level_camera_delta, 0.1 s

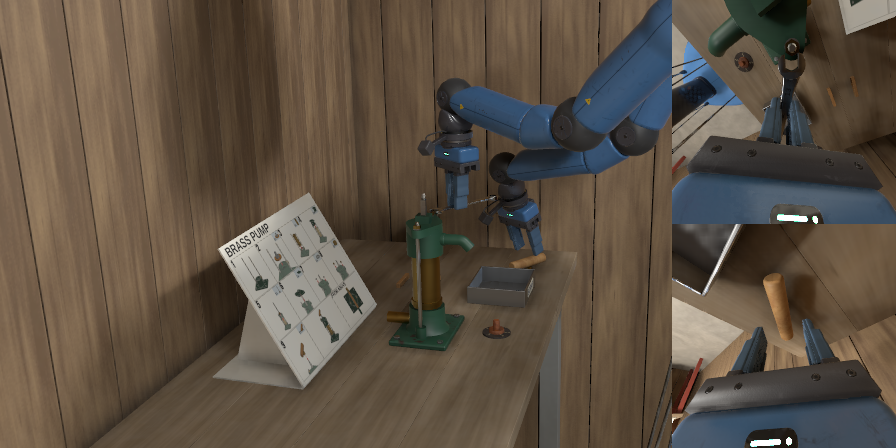R 434 650 1980, 29 94 19, -56 0 83, 52. L 229 459 1725, 0 100 1, -47 0 88, 13. Base. Camera 1497, -2 27 96, 100 6 0

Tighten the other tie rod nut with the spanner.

R500500500 L497500497499506500487
